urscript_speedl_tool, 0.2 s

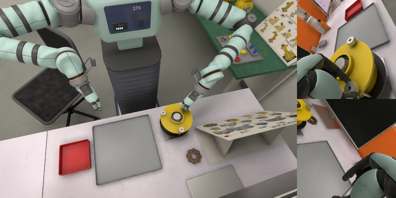R -207 586 314, 0 100 -1, 55 0 -83, 20, tips 13 17 104, 13 62 106, 6 37 62. L 185 692 359, 2 100 1, 71 -2 70, 8, tips 13 -26 104, 12 -56 105, 6 -37 58. Base. Camera 832, 0 86 50, 100 -1 0

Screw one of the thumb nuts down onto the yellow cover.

speedl(in_tool([0.000, 0.000, 0.000, 0.00, 0.00, 0.00]), a=5) # right
rq_move(190) # right
set_thumb([0.000, 0.000, 0.000]) # right
set_index([0.000, 0.000, 0.000]) # right
set_middle([0.000, 0.000, 0.000]) # right
speedl(in_tool([-0.003, -0.002, 0.000, 0.01, -0.02, 1.93]), a=5) # left
rq_move(255) # left
set_thumb([0.000, 0.000, 0.000]) # left
set_index([0.000, 0.000, 0.000]) # left
set_middle([0.000, 0.000, -0.007]) # left
set_base([0.000, 0.000, 0.00])
